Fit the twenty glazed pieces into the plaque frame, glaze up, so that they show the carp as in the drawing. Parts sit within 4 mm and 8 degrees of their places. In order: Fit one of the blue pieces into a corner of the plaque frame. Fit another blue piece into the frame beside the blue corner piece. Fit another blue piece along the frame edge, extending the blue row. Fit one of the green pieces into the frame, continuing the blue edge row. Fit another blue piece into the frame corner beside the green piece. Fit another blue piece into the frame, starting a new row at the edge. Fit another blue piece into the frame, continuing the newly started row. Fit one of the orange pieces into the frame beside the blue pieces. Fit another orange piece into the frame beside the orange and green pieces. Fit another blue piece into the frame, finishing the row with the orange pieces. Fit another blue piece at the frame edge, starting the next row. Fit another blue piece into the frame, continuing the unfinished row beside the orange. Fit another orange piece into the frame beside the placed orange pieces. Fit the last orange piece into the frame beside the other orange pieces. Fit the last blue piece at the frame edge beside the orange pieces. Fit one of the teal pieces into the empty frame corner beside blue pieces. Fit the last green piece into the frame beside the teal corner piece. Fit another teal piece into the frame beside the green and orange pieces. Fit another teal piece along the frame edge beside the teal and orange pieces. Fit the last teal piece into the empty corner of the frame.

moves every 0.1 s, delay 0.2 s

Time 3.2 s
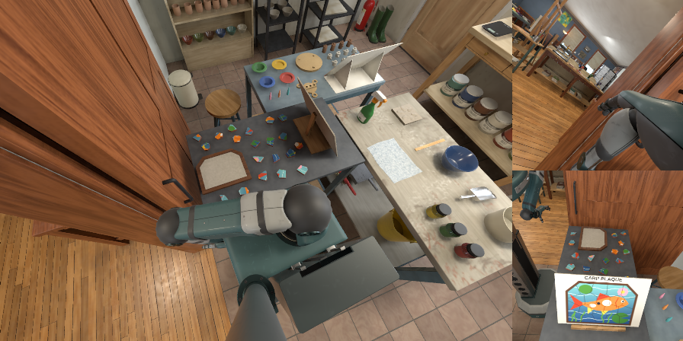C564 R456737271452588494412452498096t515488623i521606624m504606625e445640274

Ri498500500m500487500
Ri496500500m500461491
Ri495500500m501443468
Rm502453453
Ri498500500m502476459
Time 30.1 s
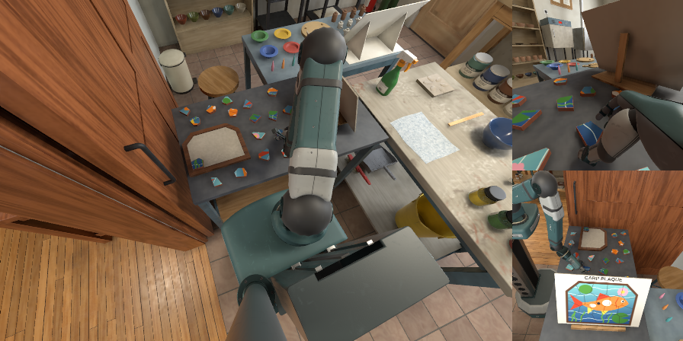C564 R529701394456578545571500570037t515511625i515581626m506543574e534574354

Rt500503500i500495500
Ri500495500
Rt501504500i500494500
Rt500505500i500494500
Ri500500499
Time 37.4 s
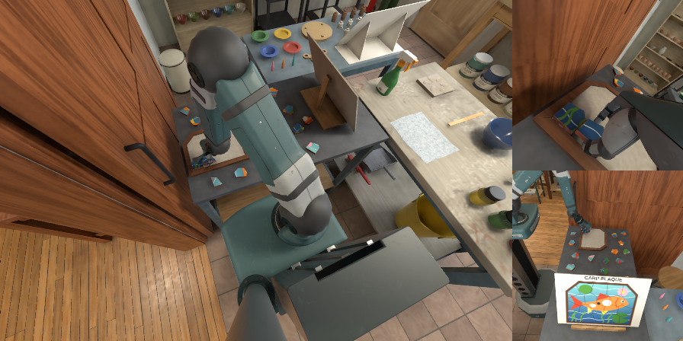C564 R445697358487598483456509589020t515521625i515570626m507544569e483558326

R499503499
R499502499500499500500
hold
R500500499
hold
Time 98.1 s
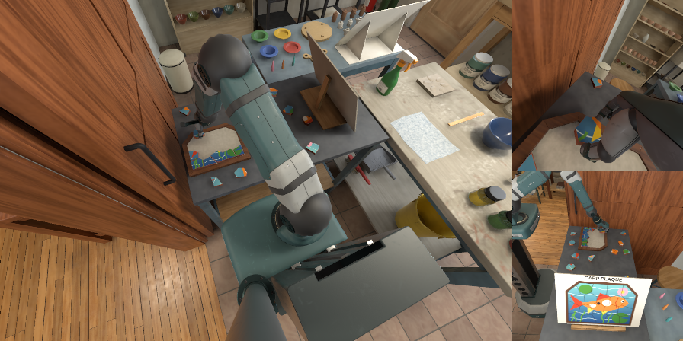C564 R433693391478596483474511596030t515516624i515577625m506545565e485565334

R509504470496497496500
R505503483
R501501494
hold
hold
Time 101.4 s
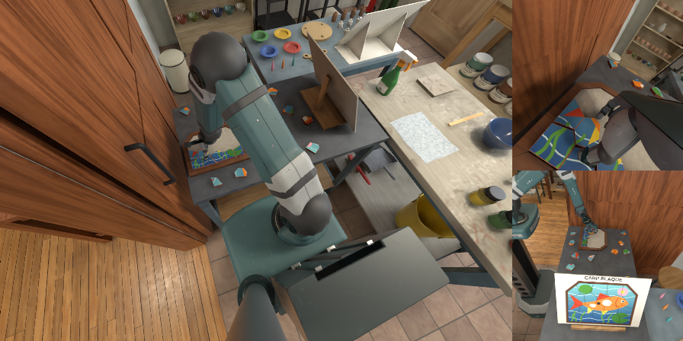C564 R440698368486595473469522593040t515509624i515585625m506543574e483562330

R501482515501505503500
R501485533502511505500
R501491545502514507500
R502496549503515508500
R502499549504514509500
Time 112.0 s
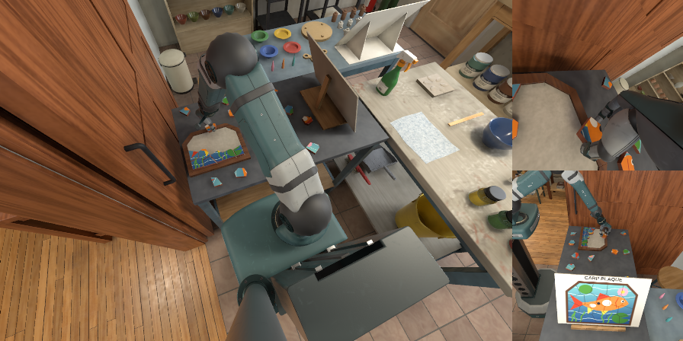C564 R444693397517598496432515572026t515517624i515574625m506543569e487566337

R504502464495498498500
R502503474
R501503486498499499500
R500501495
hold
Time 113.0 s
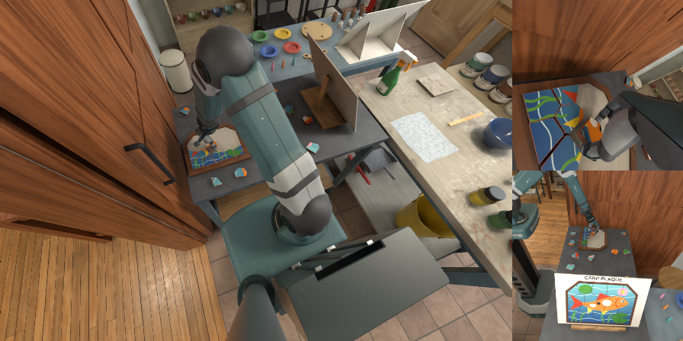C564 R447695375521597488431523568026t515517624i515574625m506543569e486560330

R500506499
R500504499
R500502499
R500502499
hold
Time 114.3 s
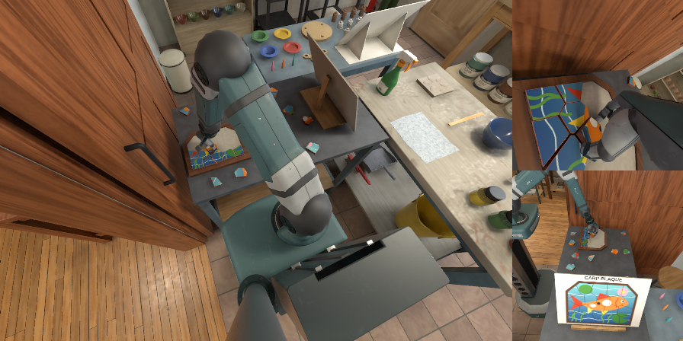C564 R447698374520597489430522568027t515517624i515575625m506543569e484562332

Ri500503500m500500504
Rm500500504
hold
Rt500501500m500500502
hold
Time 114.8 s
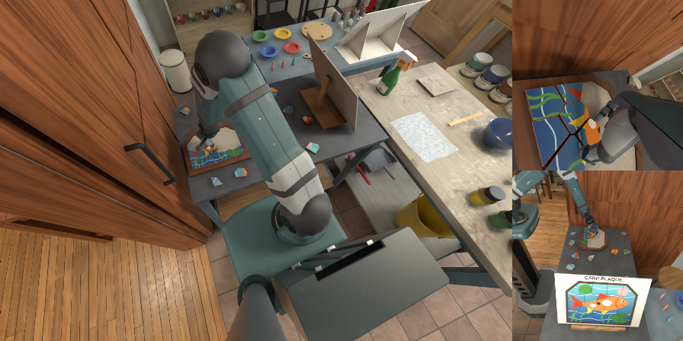C564 R447698374520597489430522568035t515512624i515581625m506543572e484562332

hold
R503490503500501500500t500494500i500506500
R508481509500504501500t500494500
R518482523500510502500
R529489535500516503500
R533495542500518504500
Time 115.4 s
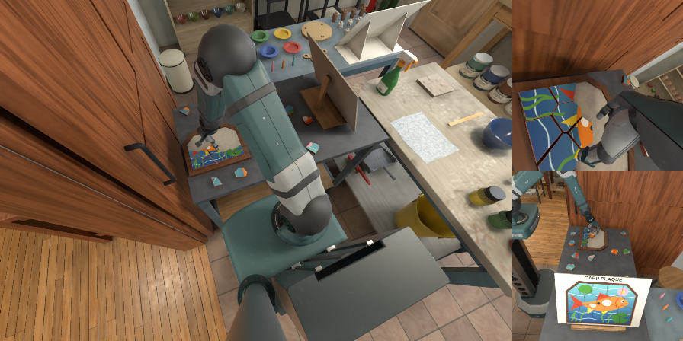C564 R449693377519598489433521571042t515508624i515586625m506543574e487559331

R535498543501518504500
R535499542501517504500
R536499542502517504500
R536500542502517504500
R536500542502516504500
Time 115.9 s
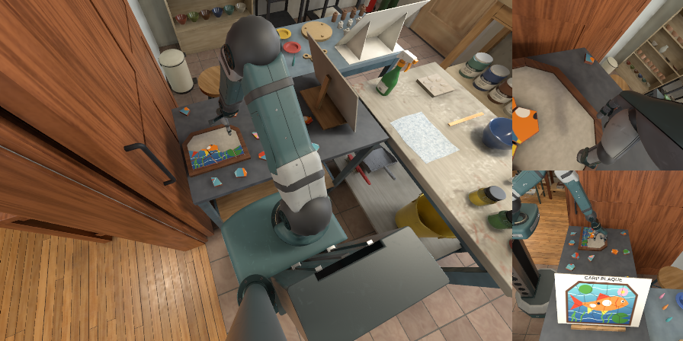C564 R466691399507599485458517589043t515507624i515587625m506543574e497560338

R537500542502516504500
R537500541502515504500
R536500541503515504500
R536500541503514504500
R536500541503514504500
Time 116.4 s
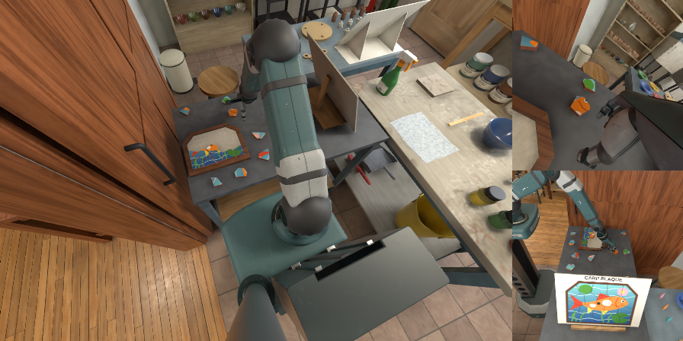C564 R484691421494599487486512598043t515507624i515587625m506543574e508566347

R535500540504514505500
R535500540504514505500
R535500540504513504500
R536501540504512504500
R536503540504512504500
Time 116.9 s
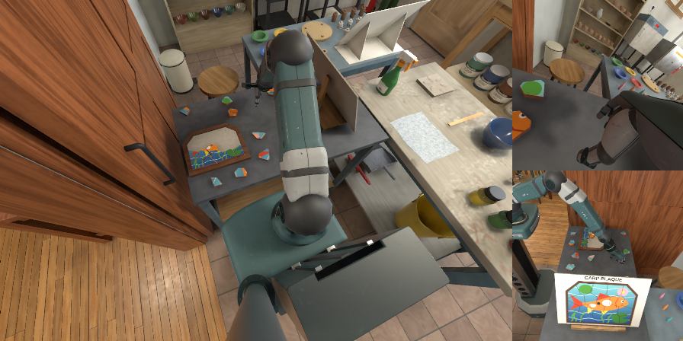C564 R500691441484599495509507599043t515507624i515587625m506543574e517575354

R534507540505512505500
R532511537505511504500
R524516527504508503500
R515517515503505502500
R507511507
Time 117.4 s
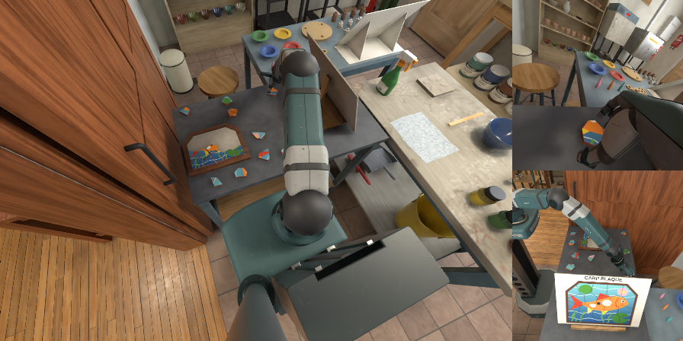C564 R519694465476597506532502595043t515507624i515587625m506543574e526590361

R502504502
hold
hold
R500504500t500506500i500495500
R500508500
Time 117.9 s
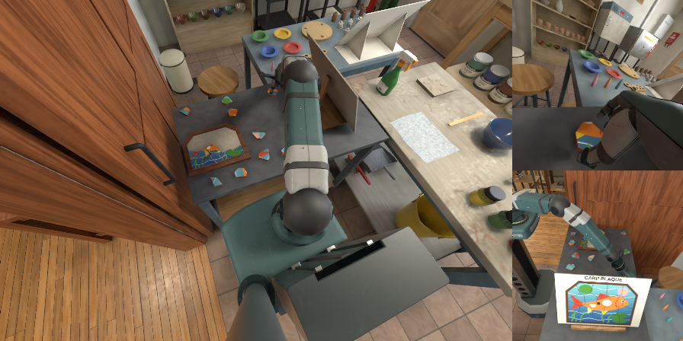C564 R522698468475596509535500594043t515507624i515587625m506543574e528598363

R500511500
R500510500t500504500i500495500
R500505500t500503500i500495500
R500501500t500503500i500495500
Rt500503500i500495500
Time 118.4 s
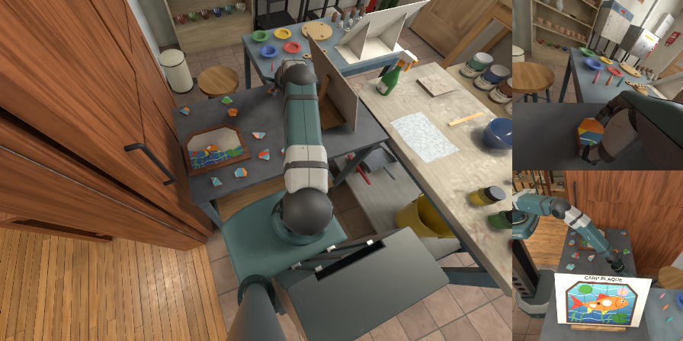C564 R522703468475596509535500594034t515513624i515581625m506543574e528601363

R500500500500498498500t501501500i501498500
R498500501498490492500t501503500i501496500m500500498
R497500501496481486500t500503500m500500497
R496500501497477483500t499504500i500495500m500500497
R496500501498477484500t499505499m500500497
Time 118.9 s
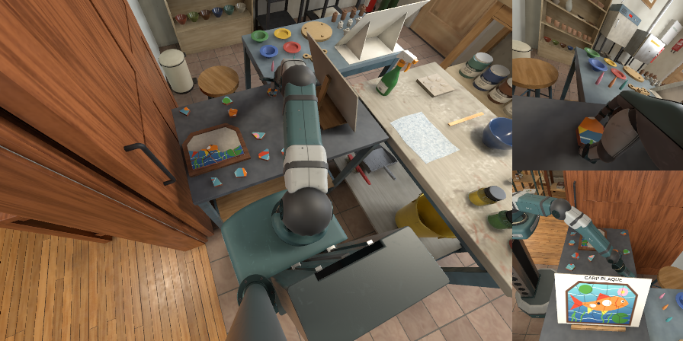C564 R522703468482598505525500597031t516514624i515578626m506543573e527602364

R497500500499485490500i500496499m500500497
R499500500
hold
R500500500500500500500
hold
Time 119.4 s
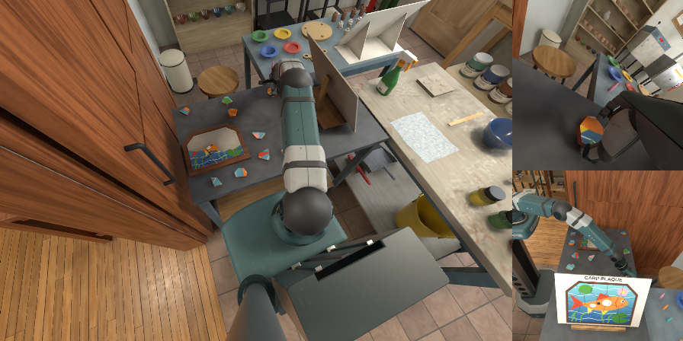C564 R521703468500600500498500600031t515515624i515577625m506543569e526604364

R500498500
R500491500
R499484498
R490479485499500501500
R481478471498499502500
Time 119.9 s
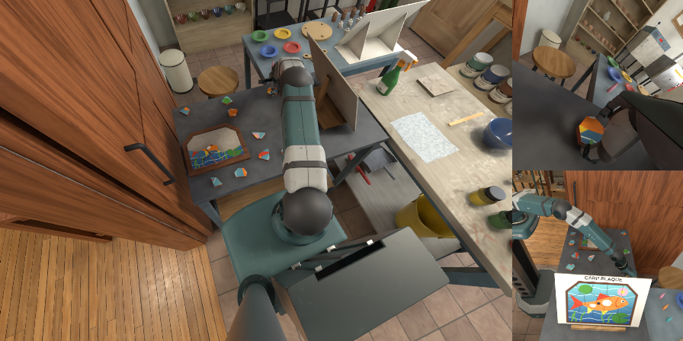C564 R521702468500600500498500600030t515515624i515577625m506543569e526603364

R475483462497498502500
R471492457496498502500
R470498456496498502500
R470499456496498502500
R470500456496498502500
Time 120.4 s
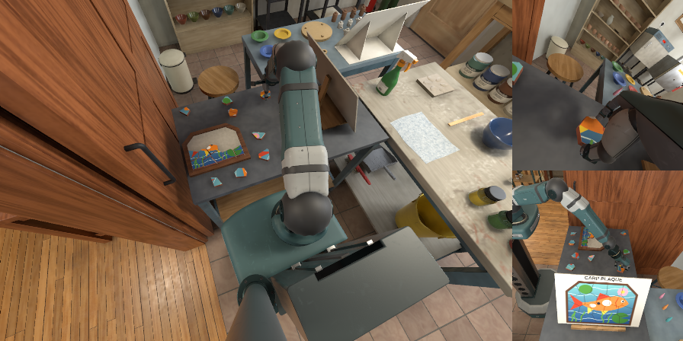C564 R509693450497600496496504600030t514515624i515577625m506543569e521582358

R469500456496497502500
R469500456496496502500t501504500
R469500456496496501500
R469500456496496501500
R469500456496496501500
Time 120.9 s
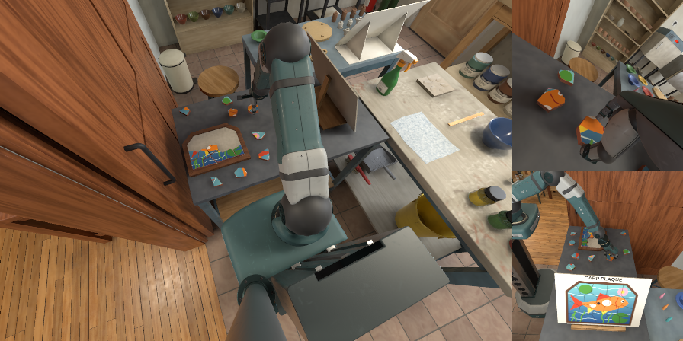C564 R494693426495599491491509599031t515515624i515577625m506543569e514569350

R469500456496496501500
R468500456496495501500
R468500456497494501500
R468501456497494501500
R468501455496494501500
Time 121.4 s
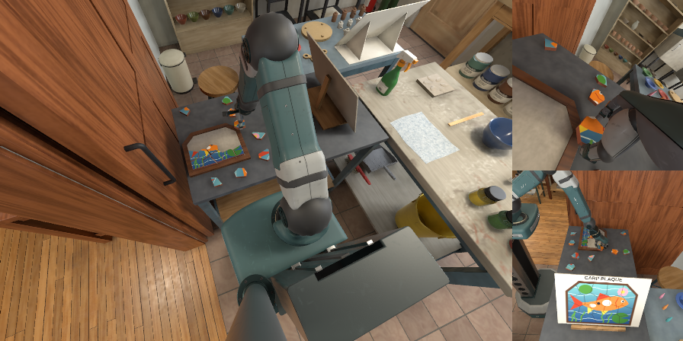C564 R478693402494598484482515597031t515515624i515577625m506543569e506561342

R469501457496493500500
R474503465497494500500
R481503474498496500500
R489502485
R495500495499499500500
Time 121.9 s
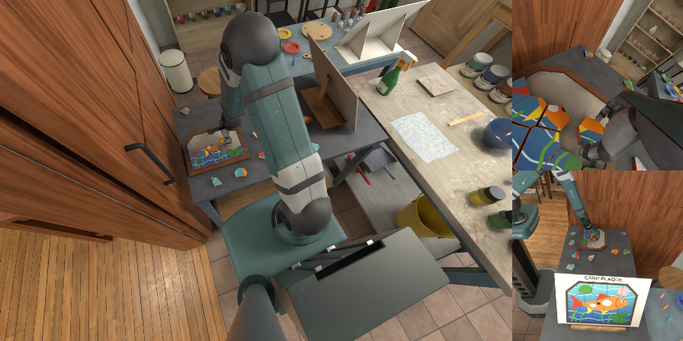C564 R464694381495597478471520594031t515515624i515577625m506543569e497557335

R498500499
hold
hold
hold
R500503499
R499506499
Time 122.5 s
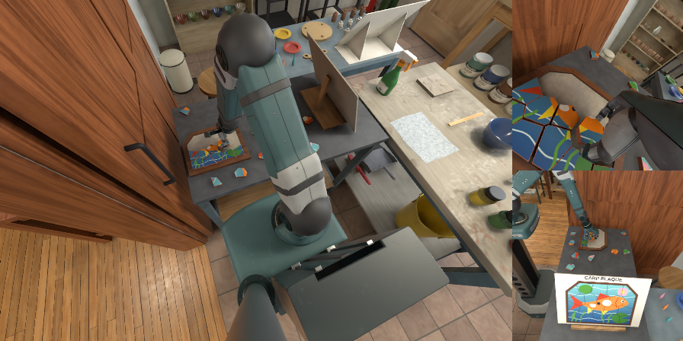C564 R461694378496597477469521593031t515515624i515577625m506543569e495557333

R499507500
R500507500
R500506499501500501500
R500504499
R499503499
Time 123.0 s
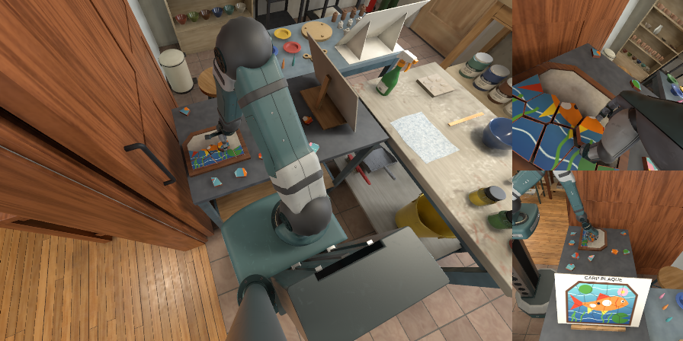C564 R461697378495597477469521593031t515515624i515577625m506543569e494559335

R499502499500499500500
R500501499
hold
hold
hold
Rt500502500i500498500
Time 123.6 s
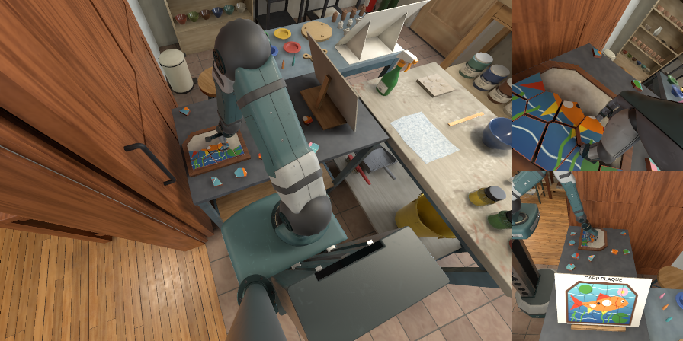C564 R461699377495597478468520593031t515515624i515577625m506543569e493560336

Rt500499500i500499500
Rt500498500i500502500
Rt500496500i500504500
Rt500496500i500505500
Ri500505500m500500502
Rm500500504
Rm500500504
Rm500500503
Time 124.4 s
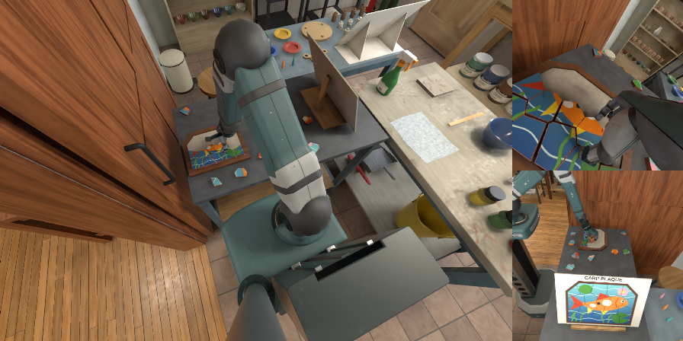C564 R461699377495597478468520593038t515510624i515582625m506543569e493560336

hold
Rm500500501
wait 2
R503489502500500499500t500497500i500503500
R508480506501499499500
R522482515503497497500
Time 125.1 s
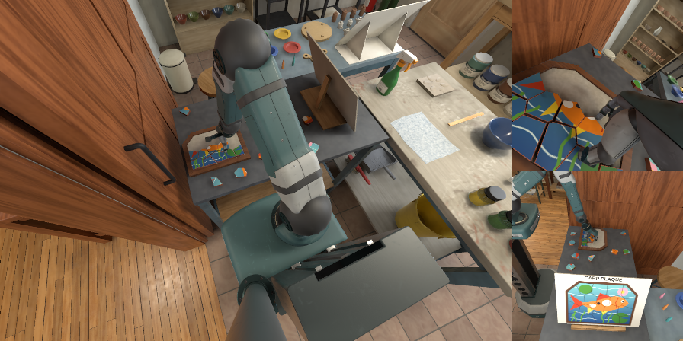C564 R461699377495597478468520593039t515509624i515584625m506543574e493560336

R535489524504496495500
R542494530505495493500
R544497531506494493500
R544499531507494493500
R544500531507494492500
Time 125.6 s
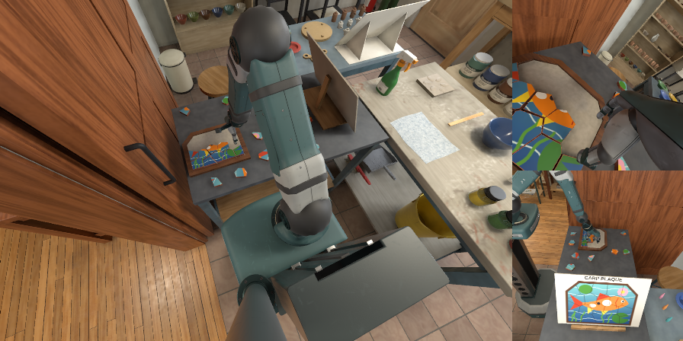C564 R474691387503599483465517592043t515507624i515587625m506543574e502555335

R544500531507494492500
R545500530508494492500
R545500530508493491500
R544500529509493490500
R544501529510492489500
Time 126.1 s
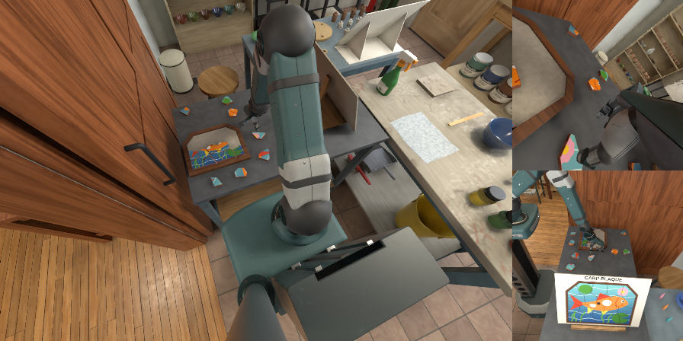C564 R498691404519598498456511589043t515506624i515587625m506543574e513558341

R544501529511492488500
R544502528512492487500
R543503528514492486500
R542509527515492485500
R540514525516492484500
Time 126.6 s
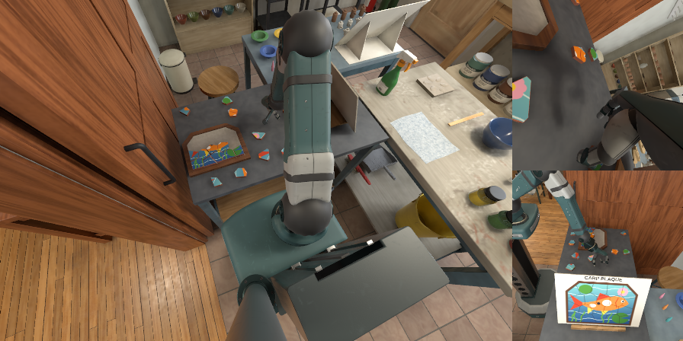C564 R522691421537591520445505583043t515506624i515587625m506543574e523563347

R530518518513494487500
R518518510509497492500
R507512504505498496500
R502504501
hold
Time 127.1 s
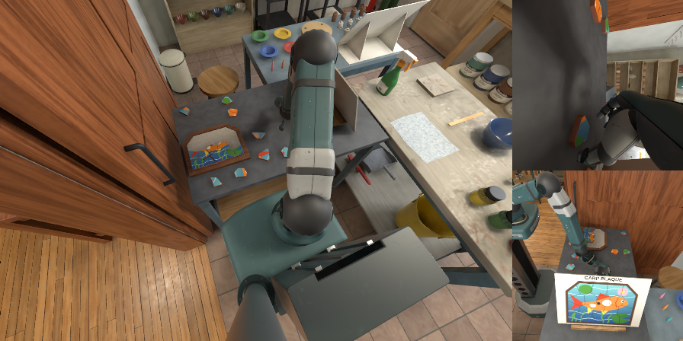C564 R539698433553572544436500577043t515506624i515587625m506543574e530576355

R500500500500500500500
R500501500t500506500i500494500
R500504500
R500508500
R500510499t500504500i500495500
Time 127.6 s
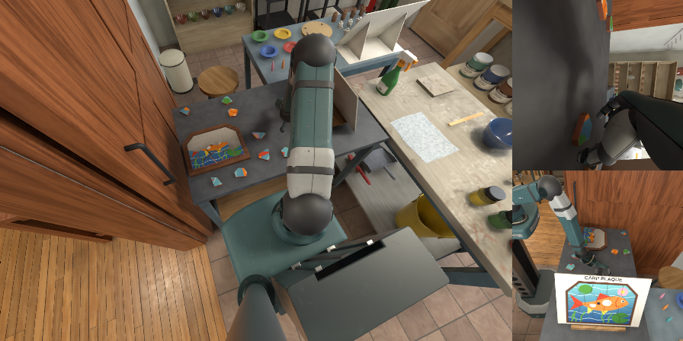C564 R540699433554571546435500576042t515507624i515586625m506543574e531577356

R500510499t500503500i500495500
Rt500503500i500495500
R500502500t500499500i500495500
Rt501502500i501497500
R500500500499501502500t501504500i501497500m500500498
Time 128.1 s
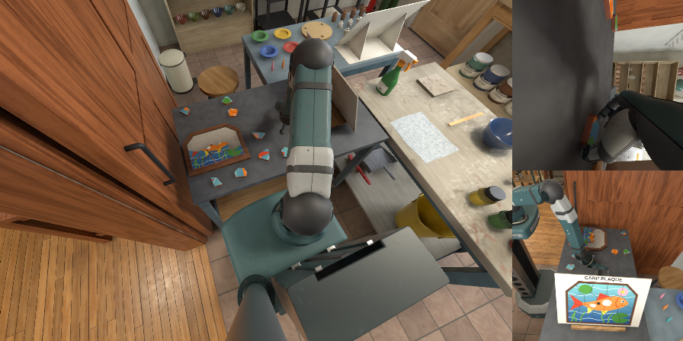C564 R540703433554571546436500576032t515513624i515578625m506543574e531581357

R501499501493507509500t501506500i501497500m500500497
R502498503488514517500i500496500m500500497
R503497504487519521500m500500497
R503497504488521521500
R503498503491522520500m500501498
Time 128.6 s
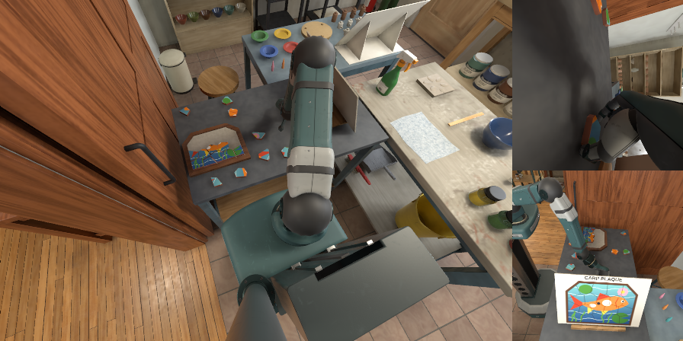C564 R540703433548581533444499583031t515514624i515577626m506543571e532579357

R503498503493523520500
R503498503495524520500
R504499502497525519500
R504499501499525518500
R504500500501526518500
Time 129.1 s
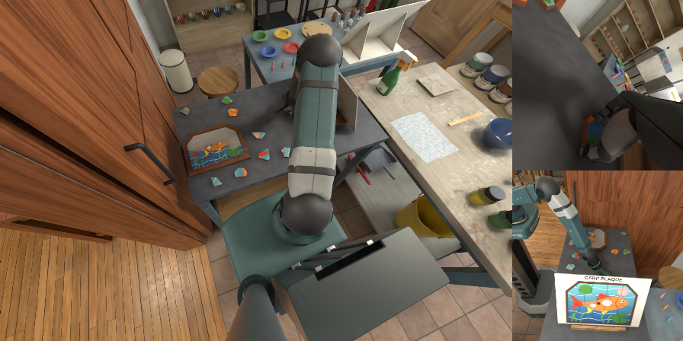C564 R541703434520598504484500599031t515514624i515577626m506544568e534577356

R504500499503526518500
R504500498505526518500
R504500498506525518500
R504501498508524518500
R503502497511523518500
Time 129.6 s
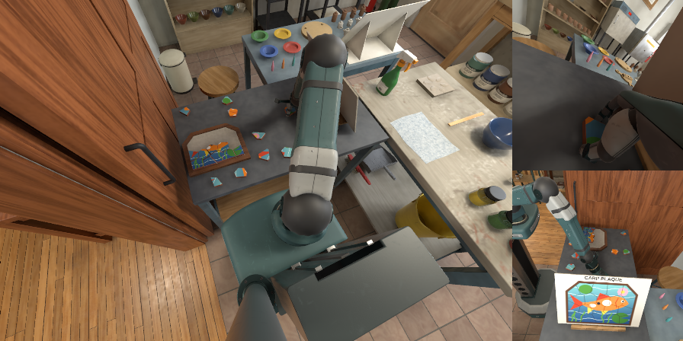C564 R542703434486599505532500595031t515514624i515577626m506544568e537577355

R503502496512521517500
R502501497507513511500
hold
hold
R500495500502502501500
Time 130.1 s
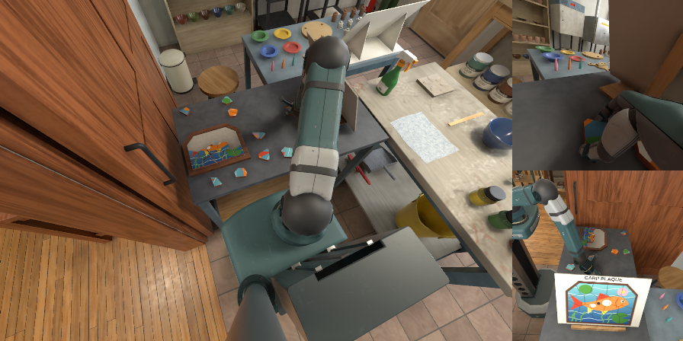C564 R542703434464588531565500576031t515515624i515576626m506544568e539579356

R499489498504504503500
R493482494502502503500
R484479488499499501500
R473483480498496501500
R464490474497494501500
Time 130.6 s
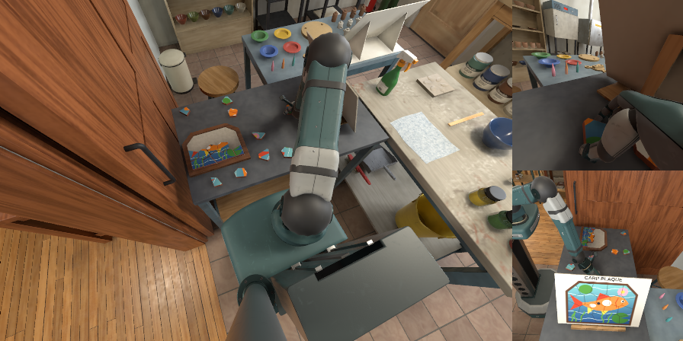C564 R541698432462586535568500573031t515514624i515576626m506544568e538575354

R459495471496493501500
R458498471496493501500
R458499471496492501500t499504499i501496499
R457500471496492501500
R457500471496492501500
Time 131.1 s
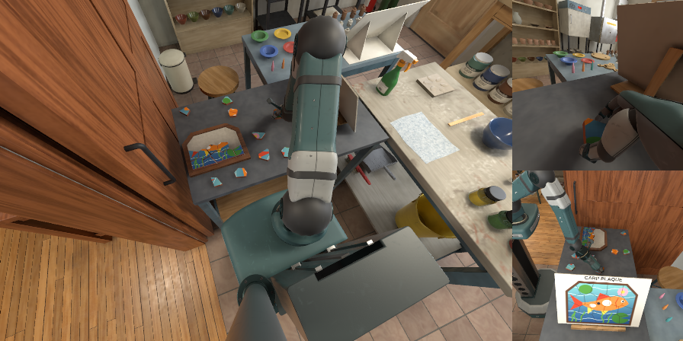C564 R523693418458587526560505580031t515515624i515576626m506544568e529565349

R457500471496491501500
R457500471496490500500
R457500471496490500500
R457500471496490500500
R456500471496489500500
